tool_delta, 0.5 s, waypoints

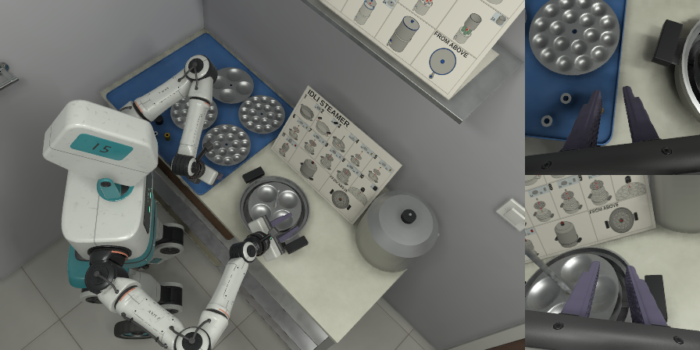R 182 1433 580, 61 54 58, 47 34 -81, 38. L -76 1473 775, 31 87 37, 84 -7 -54, 32. Base. Camera 2394, 5 88 46, 100 -6 0

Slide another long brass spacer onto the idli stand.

R500500500 L487473498510493497500 B500500500
